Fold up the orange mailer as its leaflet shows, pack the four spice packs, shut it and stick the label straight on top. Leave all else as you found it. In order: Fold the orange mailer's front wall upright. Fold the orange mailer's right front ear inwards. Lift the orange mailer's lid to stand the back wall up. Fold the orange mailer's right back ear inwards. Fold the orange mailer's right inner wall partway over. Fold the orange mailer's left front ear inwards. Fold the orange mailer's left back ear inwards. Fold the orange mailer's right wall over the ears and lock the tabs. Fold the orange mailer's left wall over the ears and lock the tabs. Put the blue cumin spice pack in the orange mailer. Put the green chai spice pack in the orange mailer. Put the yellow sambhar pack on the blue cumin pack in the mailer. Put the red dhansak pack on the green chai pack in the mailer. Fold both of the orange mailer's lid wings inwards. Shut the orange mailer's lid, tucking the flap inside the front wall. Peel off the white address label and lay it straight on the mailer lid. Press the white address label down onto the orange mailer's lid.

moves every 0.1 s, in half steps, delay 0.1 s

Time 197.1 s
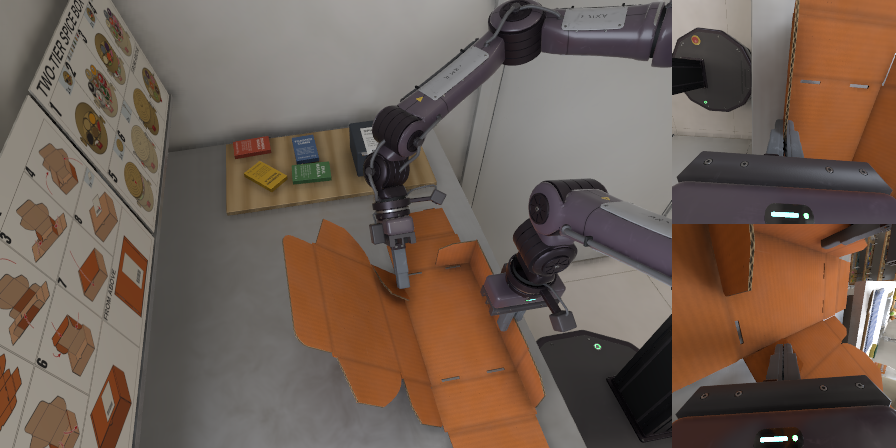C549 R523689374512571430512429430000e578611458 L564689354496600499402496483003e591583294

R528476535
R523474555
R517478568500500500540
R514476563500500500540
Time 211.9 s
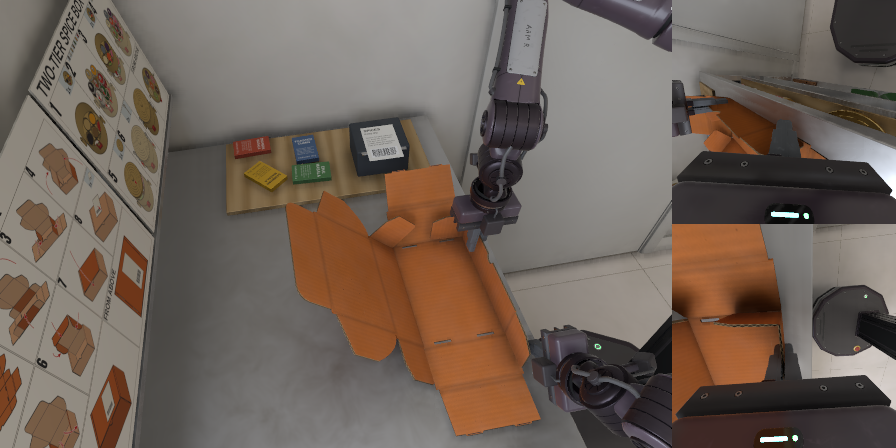C549 R559690397496600499599504517002e579582459 L570691343488570570512571431000e628611247

L425496525
L435496555
L461496572e439508548
L488498574
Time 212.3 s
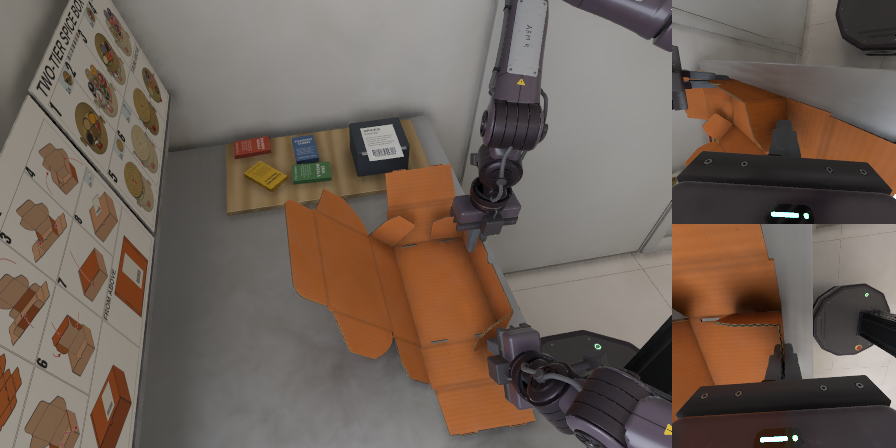C549 R558690397496600499599504515002e579582459 L556690348489570570512571431000e618612254

L511498566
L529498555
L534500540
L529500525
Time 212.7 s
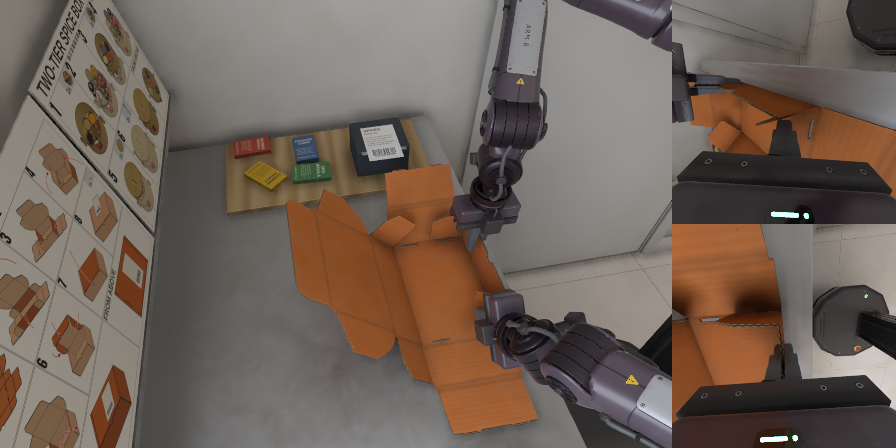C549 R559690398496600499599504516002e579582459 L558690364488571570512571430000e611615260

L521498513
hold
L509500502
L507500501
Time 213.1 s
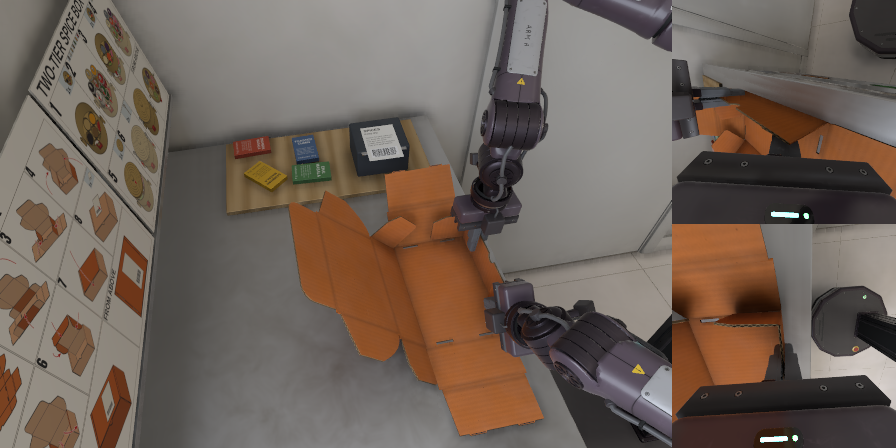C549 R559690398497600499598503518002e579582459 L560690366488571570512571430000e612616260

hold
L506500500
hold
L492500488
L468498464e494484500
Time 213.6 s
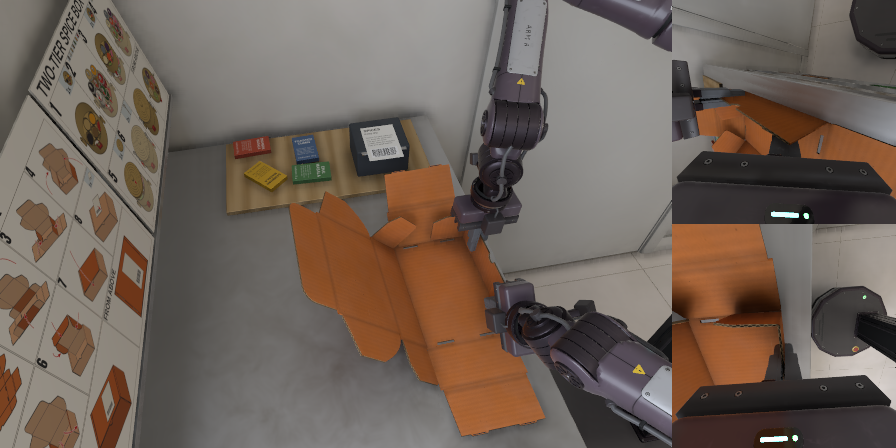C549 R559690398497600499598503518002e579582459 L560690366488570570512571431000e612616260

L460498443e501480493
L474498432
L490498433
L491496441
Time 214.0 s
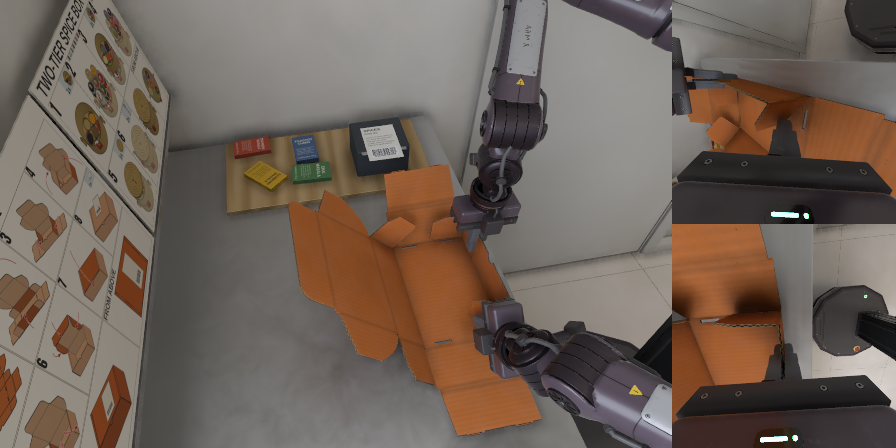C549 R559690397497600499599504517002e579582459 L554690353488570570512571431000e615612256

L482498439498500499500
L471498427497500497500
L458496423495500493500
L447500427491500486500
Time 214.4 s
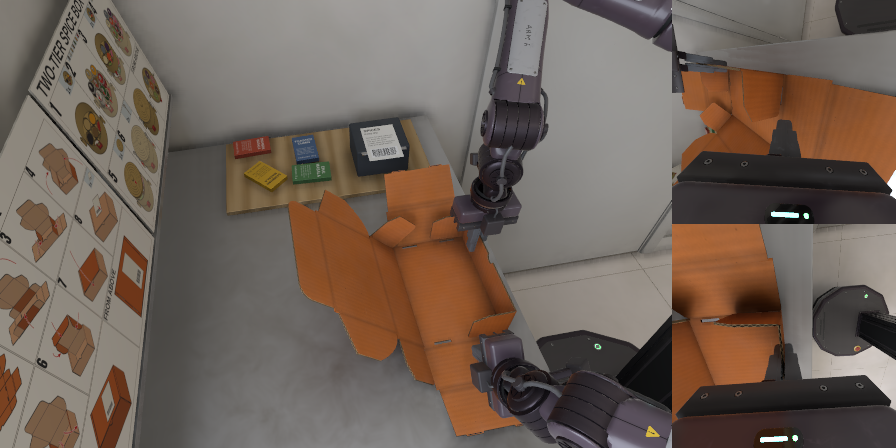C549 R559690397496600499599504517002e579582459 L549690341489571569513570430000e617611254

L435502440490502484500e442476550
L426506454492502482500e427480574
L421510468493500483500e420490594
L424514484498500485500e421500614
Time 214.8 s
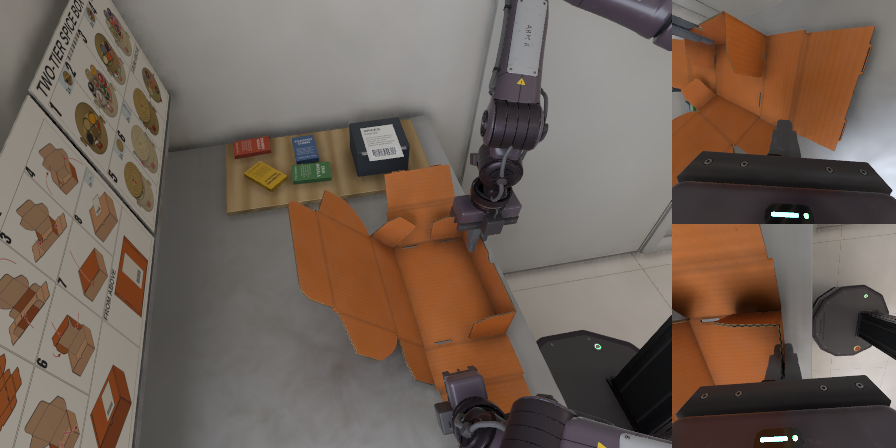C549 R559690397496600499599504517002e579582459 L535691326498576565520564426000e606606263

L433510500504500490500e435510613
L450504520508498497500
L471500536513496501500
L491500543514496502500
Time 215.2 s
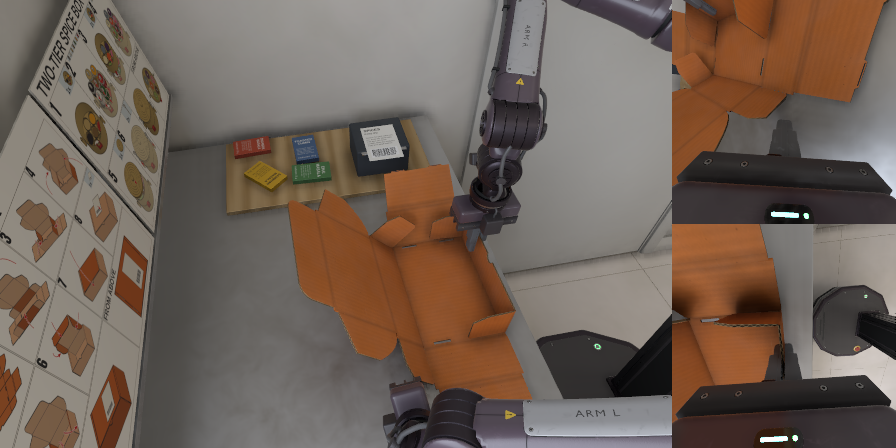C549 R559690398496600499599504517002e579582459 L519693327504573568526565429000e593609286

L509496538512496505500
L534486522506498511500
L555474514500498516500
L565464523494500519500e557500409
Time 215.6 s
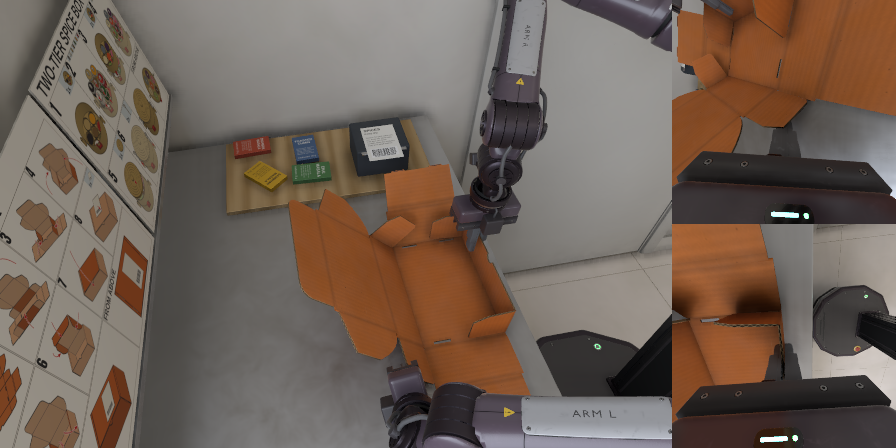C549 R559690398496600499598504517002e579582459 L521692334500568573524571434000e596610280

L562464544493502520500
L544470571495502517500
L520480587499500513500
L497498582499500507500
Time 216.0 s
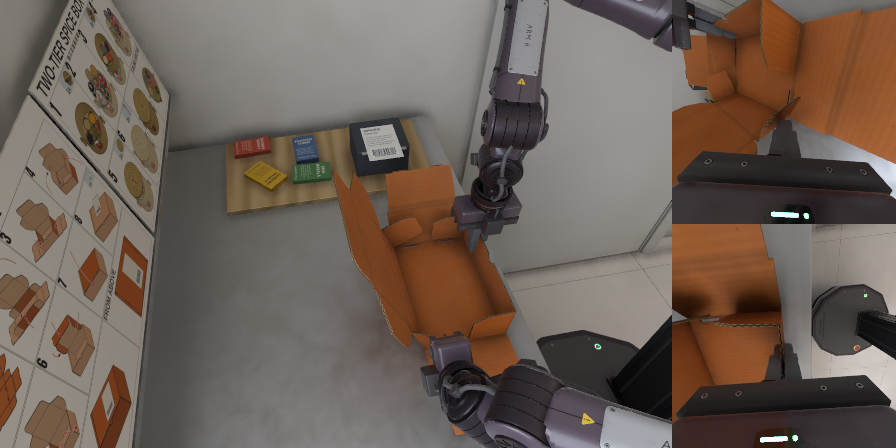C549 R559690397497600499599504516002e579582459 L533685343490571570514571431000e607610264

L479510567
L472518547
L475522529
L482518514
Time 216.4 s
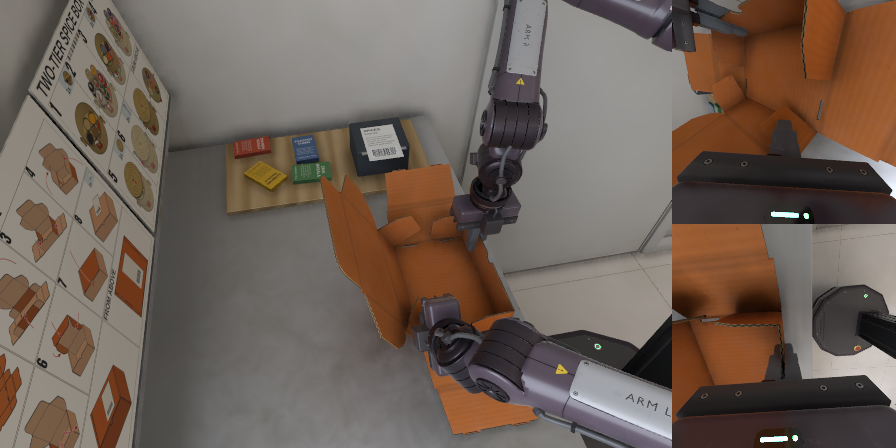C549 R559690398496600499599504516002e579582459 L528687359488571570512571430000e600614274

L489510506
hold
L507494495e498492499
L525480484
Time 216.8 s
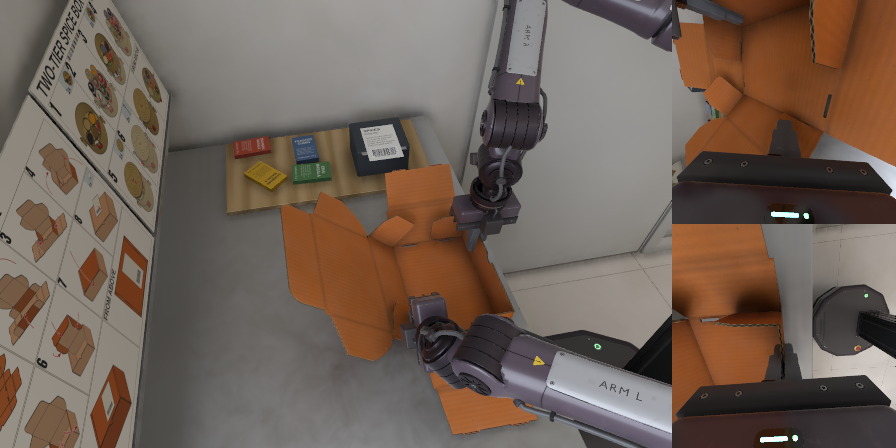C549 R559690398496600499599504516002e579582459 L526689360488571570512571430000e599615277

L536472465
L539474444
L530480441
L516490466
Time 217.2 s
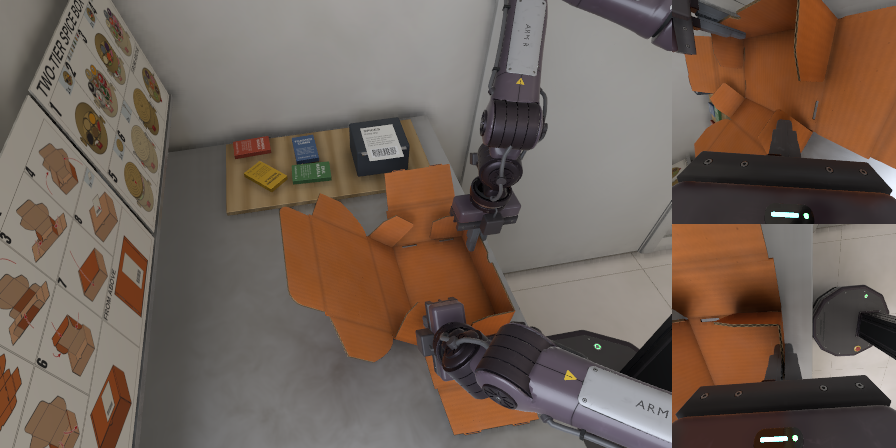C549 R559690398496600499599504516002e579582459 L533684351487571570512571430000e606611265

L507496492
hold
hold
hold
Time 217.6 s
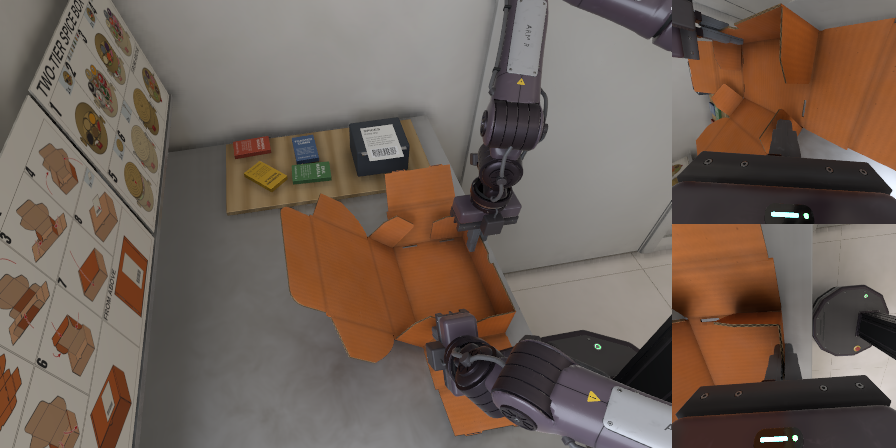C549 R559690397496600499599504517002e579582459 L534683349488571570512571430000e607611264

hold
L504498501
hold
hold
L504490490493516505514
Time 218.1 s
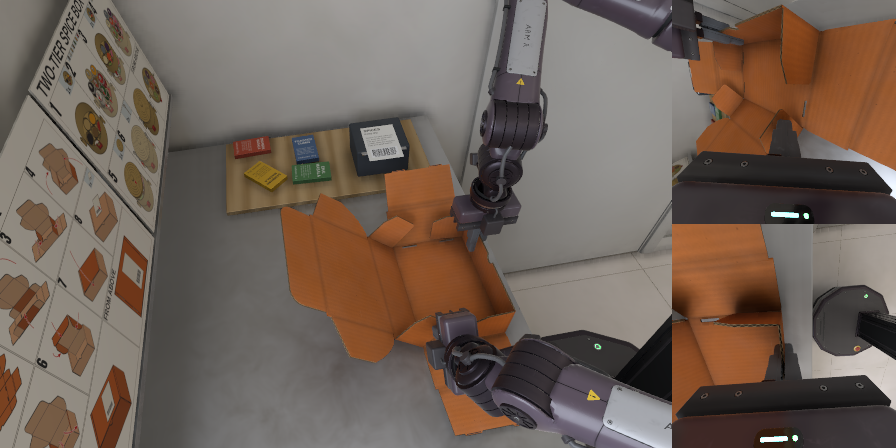C549 R559690397496600499599504517002e579582459 L534683349488571570512571430000e607611264

L506478478484534512500
L502468470476550519500e467434535
L503466466472560520500e459416549
L497464470467562522500e459418562
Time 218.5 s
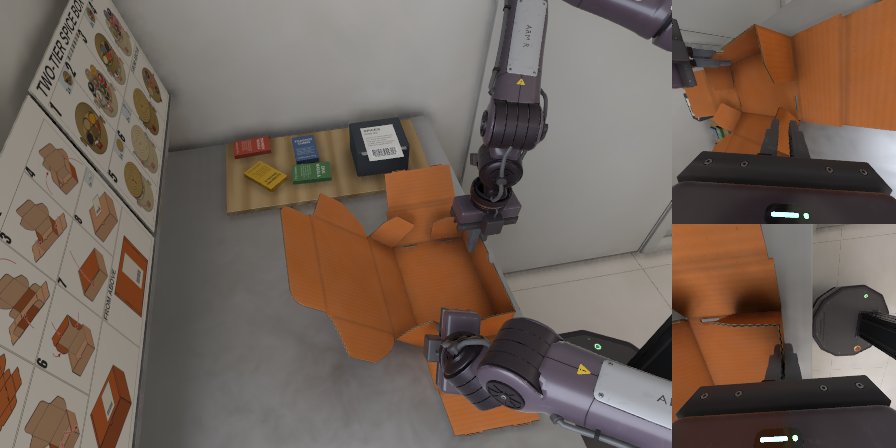C549 R559690397496600499599504516002e579582459 L535679344499579561483560422014e603603267

L493470481467564522500e459428573
L488480495467564522500e460440590
L482484505469564523500e465444600
L479488508467564522500e473450607
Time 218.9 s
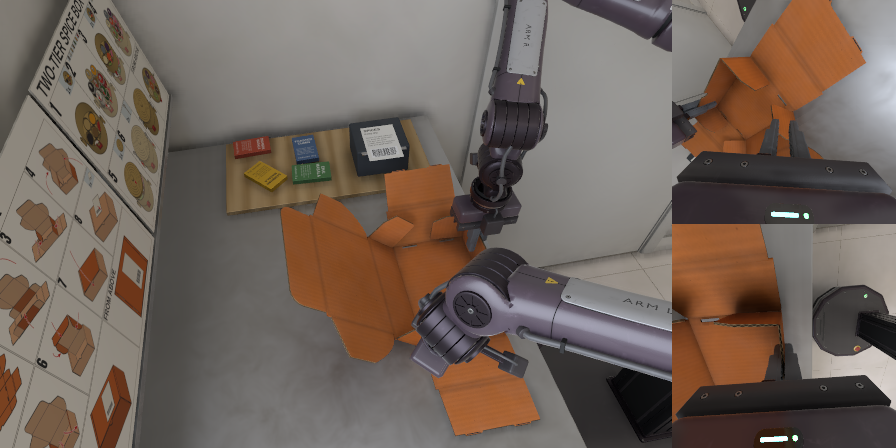C549 R559690397496600499599504517002e579582459 L532673341509592538438535430014e595587282

L476486509467564522500
L477488511469562523500
L478496513472560523500e489496579
L484512515476548519500e488518562
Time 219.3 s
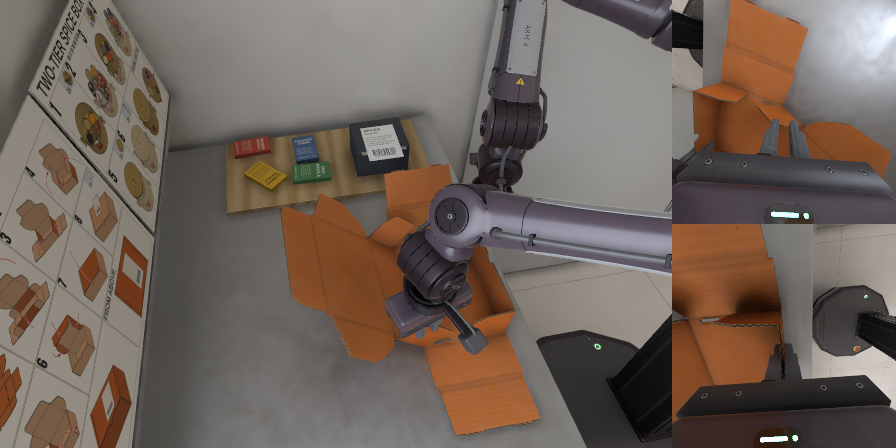C549 R559690398496600499598504517002e579582459 L526671344503600509405506469014e590577306

L495526517482534514500e490526542
L514524512491518508500e494520513
L532514506497506503500e498508487
R504498498501502496500 L540508503
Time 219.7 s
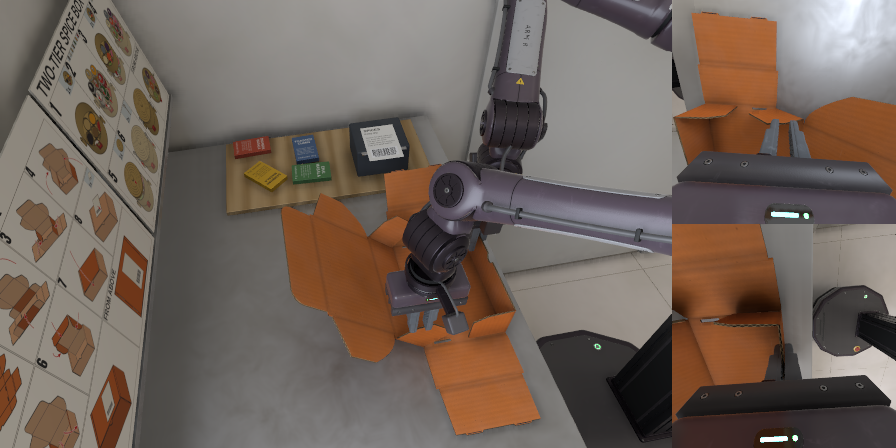C549 R559690398496600499599504517002e579582459 L527675347498600500401498485014e590579308

R504498498501504493500 L543508503
L541508504
L540508506
L541506504
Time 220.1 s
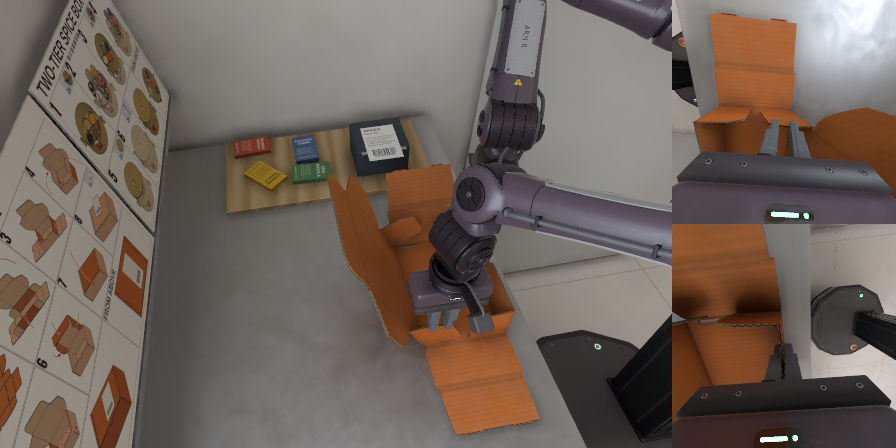C549 R559690398499600500599501516002e579582458 L536677348498600500401498485014e590578302

L543506503
L540506503
L539508505
L533512502
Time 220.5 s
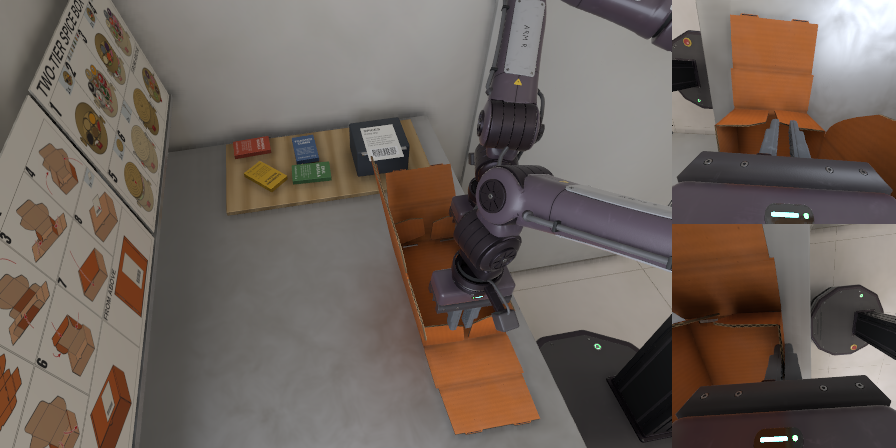C549 R559690398499600500599501516002e579582458 L544679349497600500401498485014e591578298

L527512503
L523512501
L519512503
L510514501
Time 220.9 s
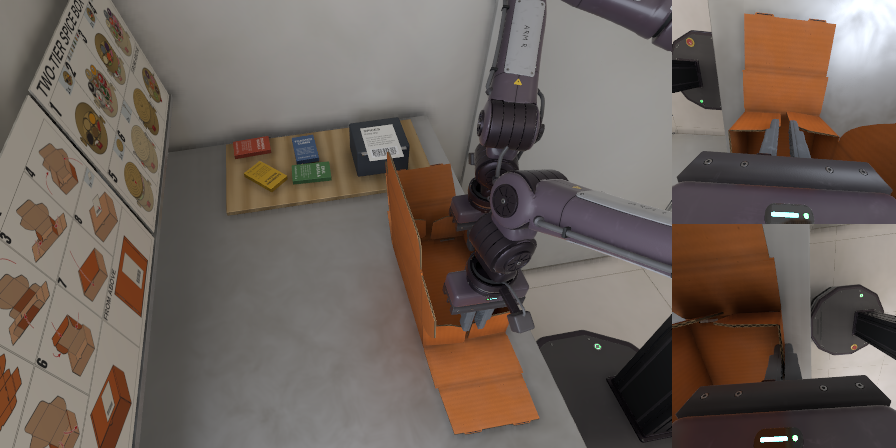C549 R559690398499600500599501516002e579582458 L548681350497600500401497484014e591579296

L507518498
L505518497
R501498498500500500500
hold
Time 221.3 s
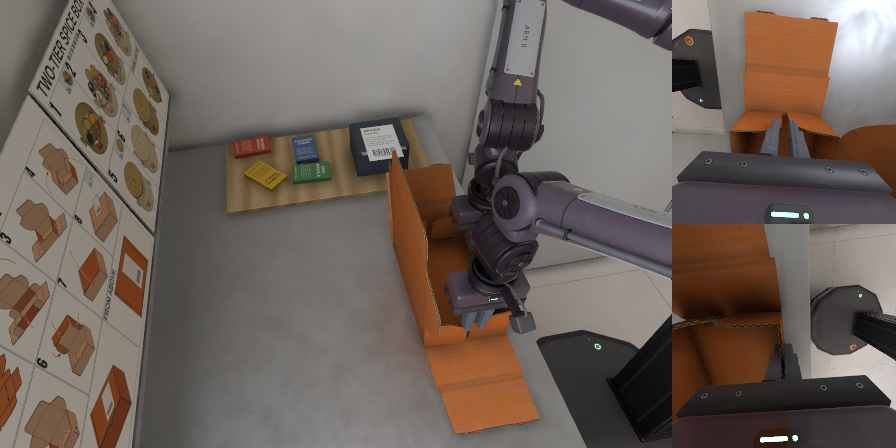C549 R559690398500600500599500516002e578582458 L548682350497600501401497484013e591580296

hold
R501498498500500500522
hold
hold
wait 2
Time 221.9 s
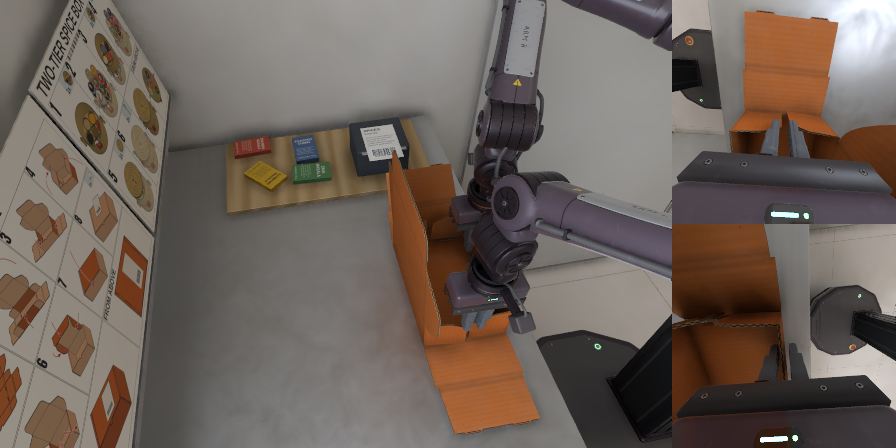C549 R559690398500600500599500516021e578582458 L548682350497600501401497484013e591580296

hold
R501486498
R501460498
R502434501500502500476 L507516498
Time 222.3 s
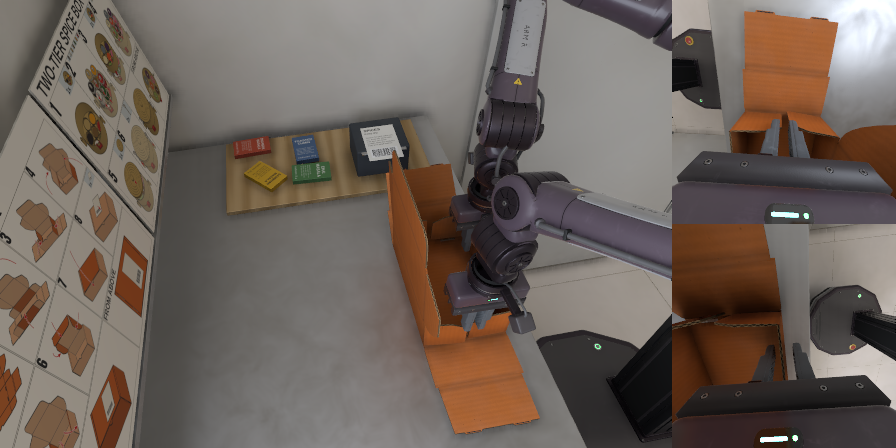C549 R559689398500600500599500516024e579582458 L548682350497600501401497484013e591580296

R498416506498508499500
R494426519497520495500
R487456536494536489500
R482478548489546485500
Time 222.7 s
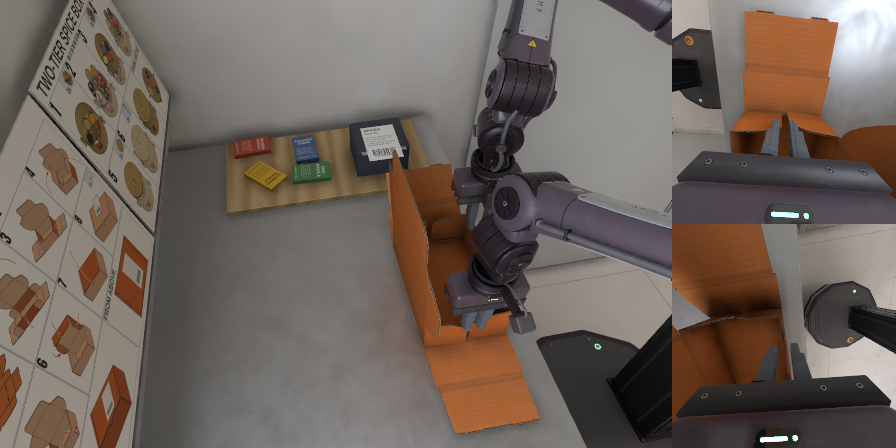C549 R558673400501600498600499508012e584576464 L548682350497600501401497484013e591580296

R478486552489552485500e531512543
R478486552489552485500
R479486551489552485500
R479488551490552484500
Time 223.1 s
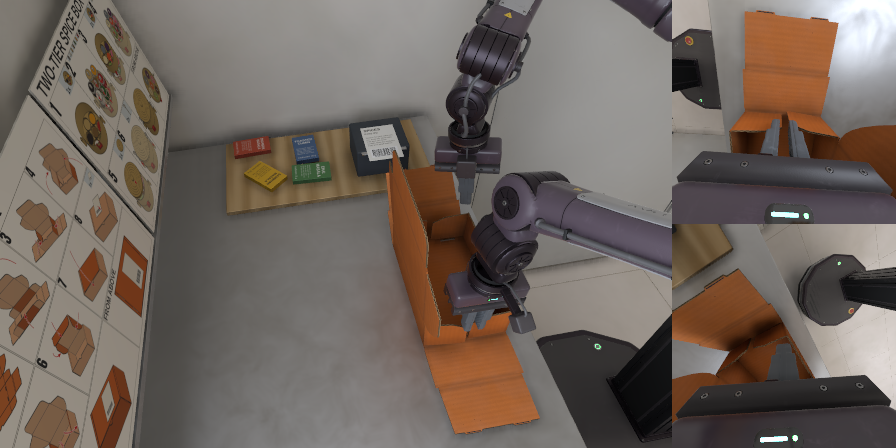C549 R553669413511598486593485467000e593580477 L548682350497600500401497484013e591580296

R476490551492552485500
R474492551491552486500
R472496553489552485500
R469500553489550485500
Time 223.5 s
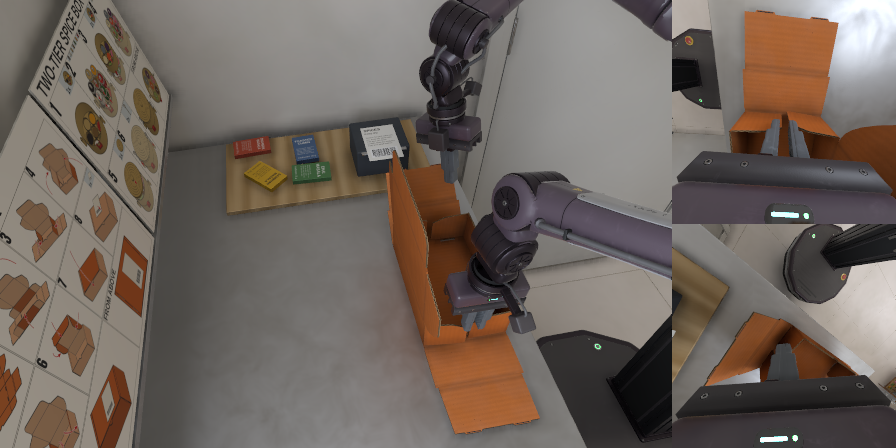C549 R547667424514595473570471435000e599584483 L548682350497600500401497484013e591580296

R467502553491550486500e511510509
R466504550491552486500e509508508 Le497504513
R465504552489552485500
R469504547491546486500
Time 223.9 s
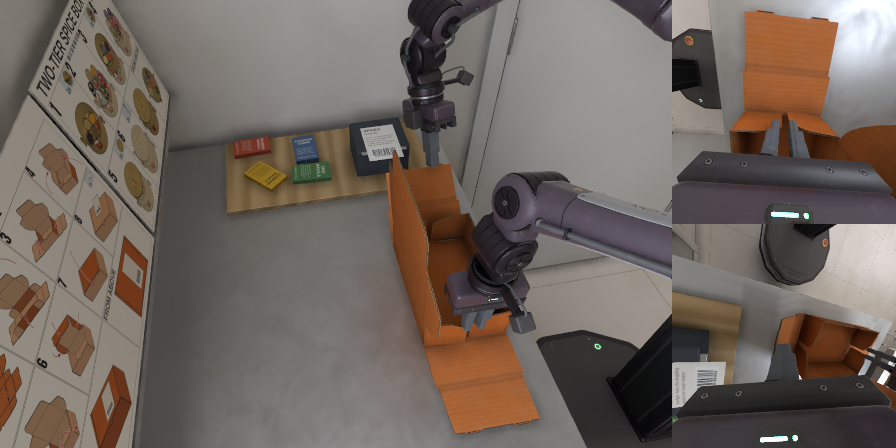C549 R540668435512592462541460418000e602586485 L548682350497600500401497484012e591579296

R477502535492536491500
R487502521495522496500
R495500509
hold
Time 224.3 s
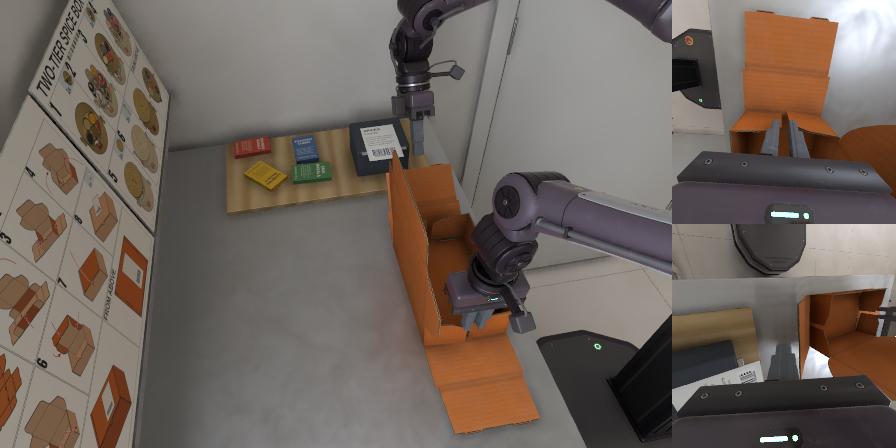C549 R535669443507588453514453413000e603589487 L548682350497600500401497484013e591579296

hold
hold
hold
R502520483
R499540467501500498540
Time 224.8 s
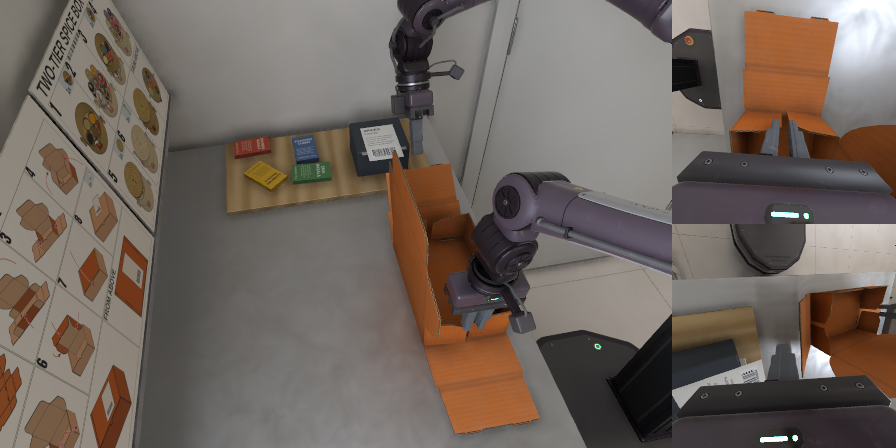C549 R535669443506588453514453413000e603589487 L548682350497600500401497484013e591579296

R499542459501498498540
R500530455502498501540
R504500456509500502540
R507470456513500503540
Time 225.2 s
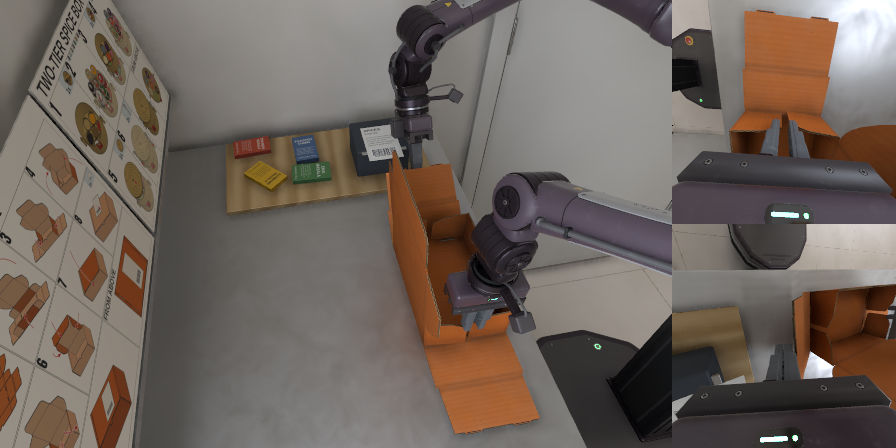C549 R535677435508589455514454412008e600591485 L548682350497600500401497484012e591579296

R508462448516500503540e485474484
R511472445517500502528
R509484444514500502500
R509496444511500502500
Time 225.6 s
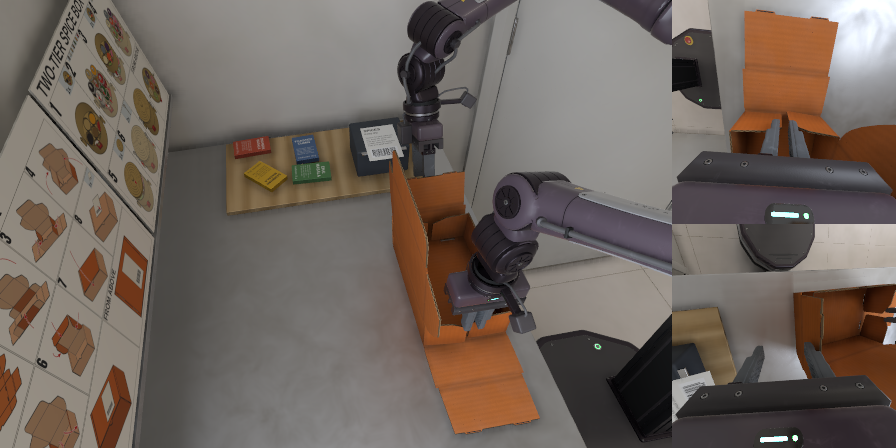C549 R536670422505594467515467407057e596586481 L548682350497600501401497484013e591579296

R510504450507500501500
R510510455504500501500
R507518461
R508526467
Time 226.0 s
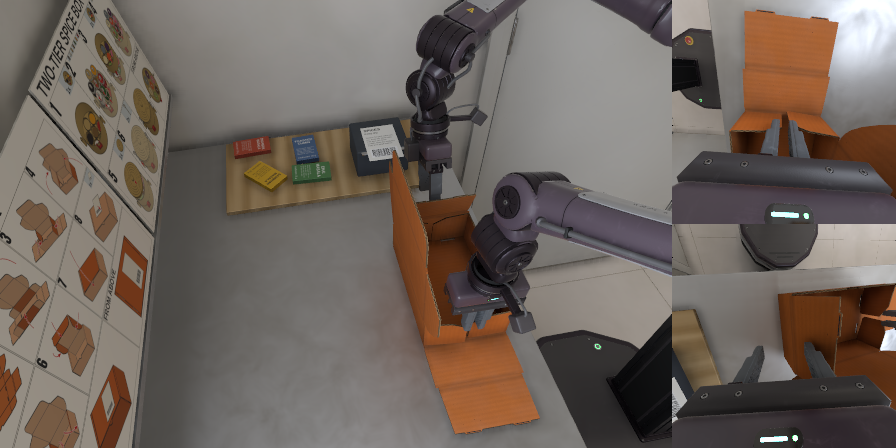C549 R538672412504596471515470406057e592586477 L548682350497600501401497484012e591579297

R505530473
R506532476
R505526473503500500500
R506520468508500499500
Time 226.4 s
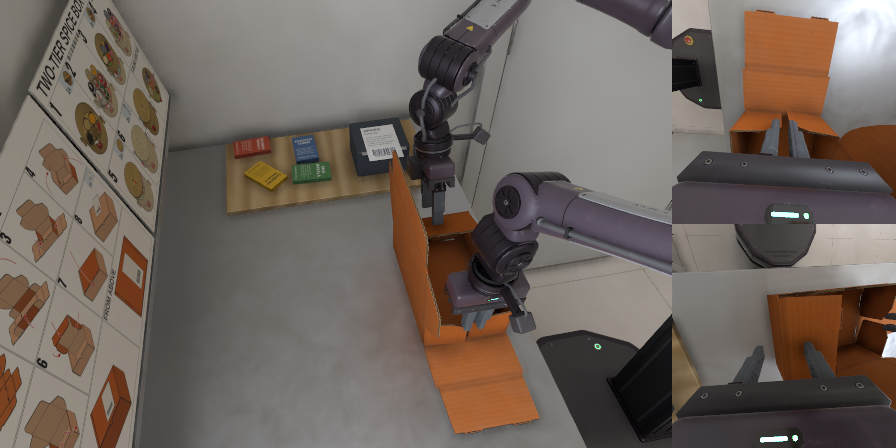C549 R539678407504596471515471406057e589589474 L548682350497600500401497484013e591579297

R506522478521500503500e465490455
R502530494533498505500e460486446
R500540506536498505500e458494439
R499550510533500505500e462506443
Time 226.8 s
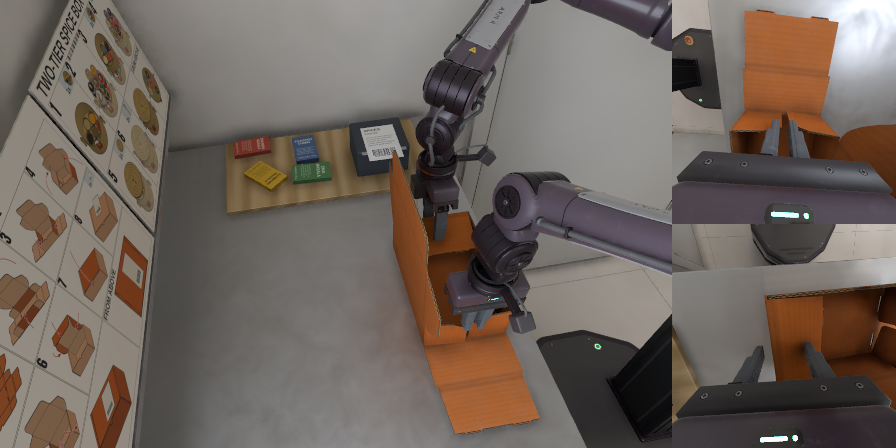C549 R539683404502599488516488402057e583587467 L548682350497600501401497484013e591579297

R501554508520500504500e475514462
R500546506507500501460 L505514497
R502526504503500500460 L505508497
R502508501502500501460 L505500497
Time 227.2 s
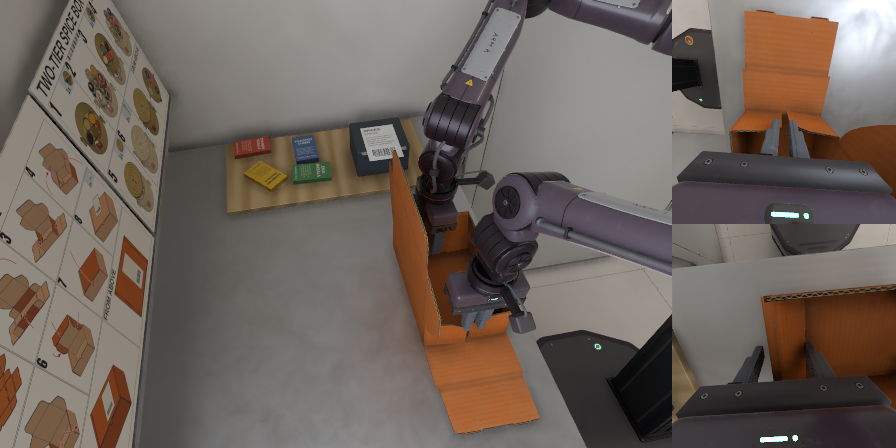C549 R539693406500600500516500401057e578589459 L548682350497600501401497484012e591579297

R502498501500500500460
R502492504500500500462 L505502497
R502490504
R503490503
